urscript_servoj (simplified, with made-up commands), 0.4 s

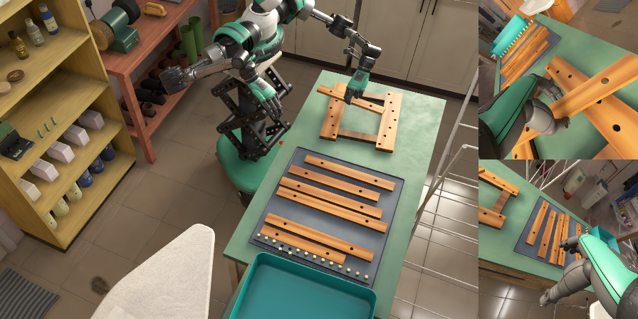R joints 106 110 -67 130 -85 82 -158, 346 -397 272, 0 0 -100, 100 0 0, 96, tips 15 -12 123, 21 106 124, 4 106 125, -13 107 122, -28 104 102. L joints 64 28 -52 87 85 -79 -42, 510 26 73, 0 -1 -100, -4 100 -1, 35, tips 16 -22 124, 24 -71 125, 6 -71 125, -10 -43 56, -22 -42 51. Torso joints 263. Base. Camera 1042 -1400 1449, -41 48 -77, 80 59 -6
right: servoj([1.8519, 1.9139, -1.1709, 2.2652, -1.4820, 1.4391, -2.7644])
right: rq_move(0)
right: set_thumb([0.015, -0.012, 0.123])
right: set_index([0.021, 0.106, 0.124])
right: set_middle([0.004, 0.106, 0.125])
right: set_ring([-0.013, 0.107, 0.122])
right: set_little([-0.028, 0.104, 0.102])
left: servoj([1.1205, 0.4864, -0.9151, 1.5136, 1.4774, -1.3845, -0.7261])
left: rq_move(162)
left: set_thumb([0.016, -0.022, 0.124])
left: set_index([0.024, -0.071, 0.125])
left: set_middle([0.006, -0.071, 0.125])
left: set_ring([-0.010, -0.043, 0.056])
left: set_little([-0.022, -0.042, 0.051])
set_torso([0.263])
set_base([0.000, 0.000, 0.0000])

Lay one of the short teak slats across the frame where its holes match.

right: servoj([1.8520, 1.9170, -1.1731, 2.2631, -1.4806, 1.4369, -2.7689])
left: servoj([1.1225, 0.4841, -0.9164, 1.5134, 1.4760, -1.3855, -0.7232])
left: rq_move(202)
left: set_thumb([0.017, -0.044, 0.119])
left: set_index([0.023, -0.060, 0.123])
left: set_middle([0.006, -0.061, 0.122])
left: set_ring([-0.011, -0.043, 0.055])
set_base([-0.005, 0.026, -0.0056])
